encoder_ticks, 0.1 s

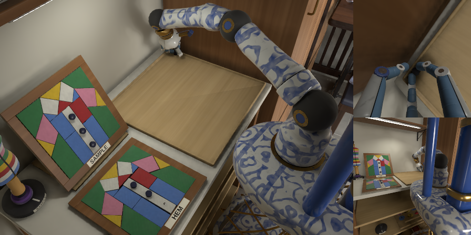R joints 17 69 29 48 -63 68 -84, 720 -188 25, 12 -51 -85, -19 83 -52, 20, tips 0 -17 147, 16 9 147, -16 9 147. Torso joints 526. Base. Camera -59 680 845, 46 -51 -73, -75 -66 -1
2238,2833,2381,2592,1330,2825,1094,20,0,-17,147,16,9,147,-16,9,147,526,0,0,2048

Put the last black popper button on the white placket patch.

2238,2833,2380,2592,1330,2825,1094,4,0,-15,145,12,7,145,-11,7,145,526,0,0,2048
